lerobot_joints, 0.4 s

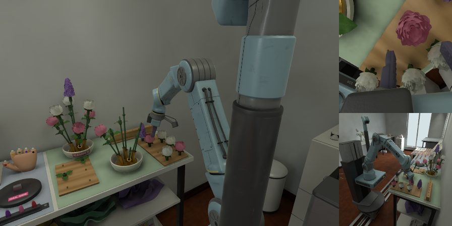R joints 10 28 -3 95 0 61 -88, 593 -74 95, 14 17 -98, 77 -64 0, 61. Torso joints 356. Base. Camera -179 392 534, 76 -55 -35, -59 -81 0
{"j1.pos": 10.0, "j2.pos": 27.9, "j3.pos": -2.7, "j4.pos": 95.1, "j5.pos": -0.4, "j6.pos": 60.7, "j7.pos": -87.9, "grip.pos": 84, "t1.pos": 356.2, "forward.pos": 0.0, "left.pos": 0.0, "turn_left.pos": 0.0}

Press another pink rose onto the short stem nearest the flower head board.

{"j1.pos": 8.7, "j2.pos": 31.3, "j3.pos": -2.0, "j4.pos": 95.6, "j5.pos": 1.6, "j6.pos": 55.8, "j7.pos": -85.7, "grip.pos": 84, "t1.pos": 356.2, "forward.pos": 0.0, "left.pos": -0.1, "turn_left.pos": 0.0}
